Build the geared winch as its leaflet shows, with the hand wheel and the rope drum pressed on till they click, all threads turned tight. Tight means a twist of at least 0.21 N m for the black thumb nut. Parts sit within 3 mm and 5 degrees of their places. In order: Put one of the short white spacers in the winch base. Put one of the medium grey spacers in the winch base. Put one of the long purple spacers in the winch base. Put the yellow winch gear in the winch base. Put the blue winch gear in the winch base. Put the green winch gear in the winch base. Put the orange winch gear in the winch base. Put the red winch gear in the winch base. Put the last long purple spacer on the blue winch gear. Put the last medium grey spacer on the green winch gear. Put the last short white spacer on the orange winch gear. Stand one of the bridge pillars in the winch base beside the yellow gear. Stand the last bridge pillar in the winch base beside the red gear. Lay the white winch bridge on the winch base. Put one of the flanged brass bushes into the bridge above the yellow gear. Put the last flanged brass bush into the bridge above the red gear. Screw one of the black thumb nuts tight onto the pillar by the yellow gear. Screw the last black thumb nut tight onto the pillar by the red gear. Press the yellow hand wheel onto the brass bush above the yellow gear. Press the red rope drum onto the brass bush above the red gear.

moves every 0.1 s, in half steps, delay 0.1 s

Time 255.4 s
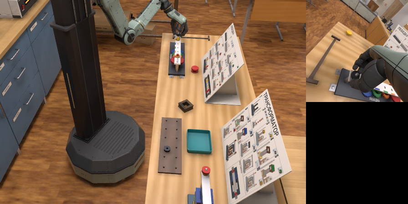C542 R544738692500600500597500477031t519530649i531582650m508579650r487551569e460714636

R498500500500426500500t500499500r500499506
R500500500502426500500t500501500r500498505
R500502498502426500500r500498504
R500500498502428500500
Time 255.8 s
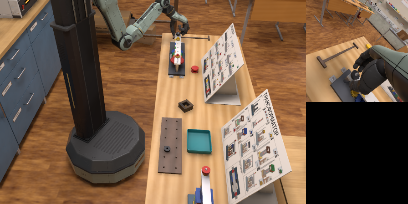C542 R544738692500600499591500540039t520527648i531585650m508585650r487549578e457717626

R500500498500428502500
R500500500500430502500
R500500500502428500500
R500500500502424500500
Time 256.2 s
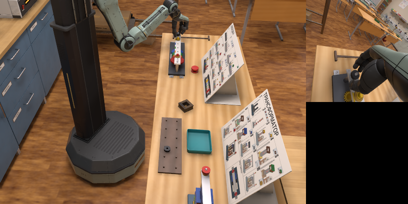C542 R543738692500600499563501578038t520527648i531585650m508585650r487548580e462716625

R502500500500424502500
R502500500500420502500
R500500500500416502500
R500500500500412502500t500502500i500496499m500497500
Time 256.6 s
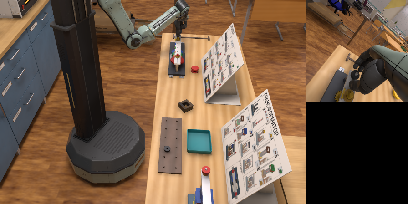C542 R544738692501600500501500600038t520527648i531585650m508585650r487548580e477710628

R500500500498410502500t500504500i500494499m500496500
R500498498498420502500i500495500m500496500
R500498500500454502500t499503500i500496500m500496500
Rt500503500i500496500m500496500
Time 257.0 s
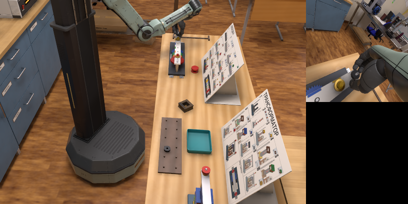C542 R544738692501600500444500583030t520531648i531579650m508580650r487548580e490701634

Rt500503500i500495500m500496500
R498498498500506500500t500503500i500501500m500496500
R500500500500524500500t500503500m501500500
R500502500500534500500t500504500m500501500
